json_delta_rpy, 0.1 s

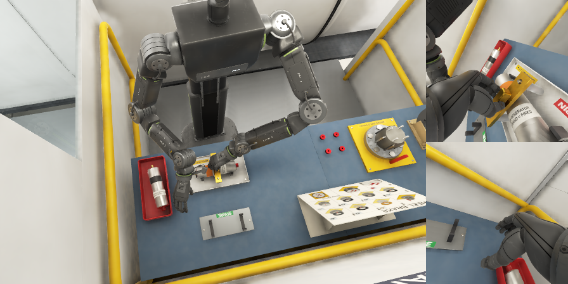R 501 -238 152, 31 5 -95, 83 -50 24, 65, tips 13 1 105, 17 79 106, 3 79 106, -10 79 102, -23 79 90. L 367 -81 92, 24 -12 -96, 9 99 -10, 9, tips 12 -29 103, 19 -51 105, 5 -51 104, -8 -36 47, -18 -35 43. Base. Camera 665 -182 1197, -35 10 -93, 26 97 1

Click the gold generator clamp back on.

{"right": {"grip": 0.82}, "left": {"position": {"x": 0.4, "y": -0.2, "z": 3.9}, "grip": 0.00}}
